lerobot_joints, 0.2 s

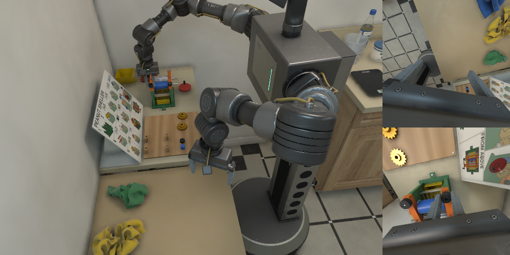R joints 102 41 -128 81 -62 14 -139, 573 -419 145, 0 0 -100, 100 -3 0, 23. L joints 137 49 -130 132 -69 20 -136, 401 340 313, 1 0 -100, 84 -54 1, 110. Torso joints 845. Base. Camera 508 874 1059, -7 -71 -70, -99 16 -6
{"right_j1.pos": 102.4, "right_j2.pos": 41.4, "right_j3.pos": -128.0, "right_j4.pos": 80.7, "right_j5.pos": -62.0, "right_j6.pos": 13.7, "right_j7.pos": -138.5, "right_grip.pos": 21, "left_j1.pos": 136.9, "left_j2.pos": 49.1, "left_j3.pos": -130.3, "left_j4.pos": 132.2, "left_j5.pos": -68.9, "left_j6.pos": 19.6, "left_j7.pos": -136.4, "left_grip.pos": 100, "t1.pos": 844.5, "forward.pos": 0.0, "left.pos": 0.0, "turn_left.pos": 0.0}

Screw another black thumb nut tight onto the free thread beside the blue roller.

{"right_j1.pos": 99.8, "right_j2.pos": 42.6, "right_j3.pos": -122.3, "right_j4.pos": 79.7, "right_j5.pos": -66.0, "right_j6.pos": 11.5, "right_j7.pos": -111.9, "right_grip.pos": 0, "left_j1.pos": 136.9, "left_j2.pos": 49.1, "left_j3.pos": -130.3, "left_j4.pos": 132.2, "left_j5.pos": -68.9, "left_j6.pos": 19.6, "left_j7.pos": -136.4, "left_grip.pos": 100, "t1.pos": 844.5, "forward.pos": 0.0, "left.pos": 0.0, "turn_left.pos": 0.0}
